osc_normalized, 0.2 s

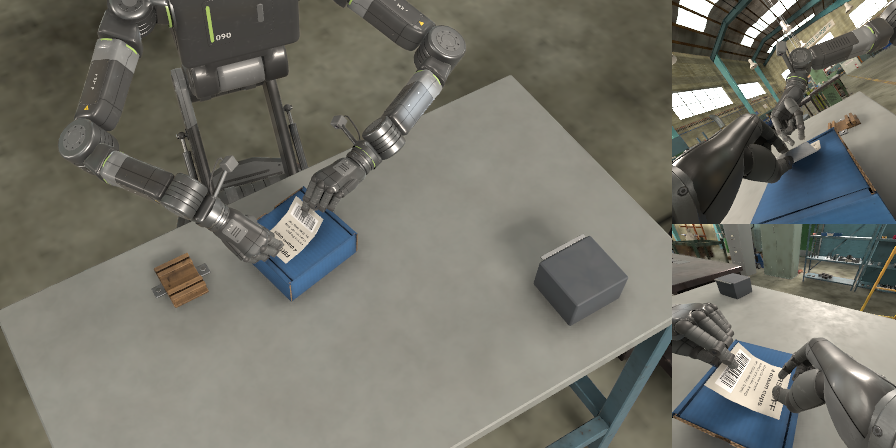R 590 -82 103, -22 52 -83, 92 38 0, 4, tips 15 33 124, 16 60 126, 6 44 74, -10 40 66, -21 39 60. L 553 4 111, 27 -62 -74, -37 64 -67, 0, tips 16 -42 123, 17 -54 124, 7 -45 63, -10 -43 56, -22 -41 51. Base. Camera 1638 -290 1634, -55 18 -81, 33 95 -1

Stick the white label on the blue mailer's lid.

[-0.016, 0.038, -0.044, 0.000, 0.000, 0.000, 0.90, 0.000, 0.000, 0.000, 0.000, 0.000, 0.000, 0.000, 0.000, 0.000, 0.000, 0.000, 0.000, 0.000, 0.000, 0.000, -0.009, 0.010, -0.089, 0.000, 0.000, 0.000, 1.00, 0.000, 0.000, 0.000, 0.000, 0.000, 0.000, 0.000, 0.000, 0.000, 0.000, 0.000, 0.000, 0.000, 0.000, 0.000, 0.000, 0.000, 0.000]
